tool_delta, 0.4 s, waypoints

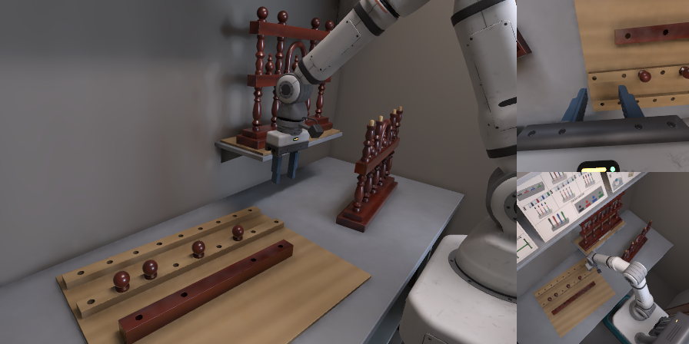R 83 305 782, -2 100 3, -74 0 -67, 48. Base. Camera 494, 2 36 93, 100 -6 0

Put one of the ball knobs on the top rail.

R467616613499504500500
